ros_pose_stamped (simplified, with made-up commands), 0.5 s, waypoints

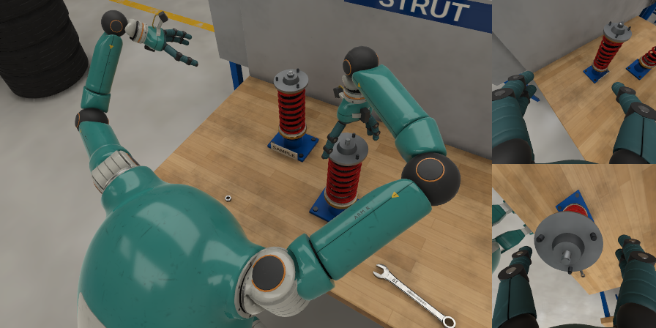R 518 -136 309, -8 -4 -100, 91 -40 -6, 126, tips 0 -75 146, 12 74 147, -12 73 147. L 524 443 383, 65 -45 -61, -58 -82 0, 118, tips 0 68 145, 12 -67 146, -12 -67 147. Base. Camera -118 -428 1076, 43 47 -77, 63 -76 -12
right_pose: {position: {x: 0.5177, y: -0.1362, z: 0.3092}, orientation: {x: -0.837, y: -0.546, z: 0.044, w: 0.005}}
right_gripper: {position: 0.1261}
right_thumb: {thumb_x: 0.0000, thumb_y: -0.0747, thumb_z: 0.1458}
right_index: {index_x: 0.0115, index_y: 0.0736, index_z: 0.1469}
right_middle: {middle_x: -0.0115, middle_y: 0.0733, middle_z: 0.1466}
left_pose: {position: {x: 0.5243, y: 0.4427, z: 0.3830}, orientation: {x: 0.856, y: -0.272, z: 0.420, w: 0.131}}
left_gripper: {position: 0.1181}
left_thumb: {thumb_x: 0.0000, thumb_y: 0.0679, thumb_z: 0.1450}
left_index: {index_x: 0.0115, index_y: -0.0674, index_z: 0.1464}
left_middle: {middle_x: -0.0115, middle_y: -0.0674, middle_z: 0.1465}
base: {forward: 0.0000, left: 0.0000, turn_left: 0.000}

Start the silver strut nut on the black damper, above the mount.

right_pose: {position: {x: 0.5201, y: -0.1331, z: 0.3554}, orientation: {x: -0.837, y: -0.546, z: 0.044, w: 0.005}}
right_gripper: {position: 0.0967}
right_thumb: {thumb_x: 0.0000, thumb_y: -0.0583, thumb_z: 0.1457}
right_index: {index_x: 0.0115, index_y: 0.0536, index_z: 0.1468}
right_middle: {middle_x: -0.0115, middle_y: 0.0529, middle_z: 0.1465}
left_pose: {position: {x: 0.5243, y: 0.4427, z: 0.3832}, orientation: {x: 0.856, y: -0.272, z: 0.420, w: 0.131}}
left_gripper: {position: 0.1179}
left_thumb: {thumb_x: 0.0000, thumb_y: 0.0678, thumb_z: 0.1451}
left_index: {index_x: 0.0115, index_y: -0.0673, index_z: 0.1464}
left_middle: {middle_x: -0.0115, middle_y: -0.0673, middle_z: 0.1466}
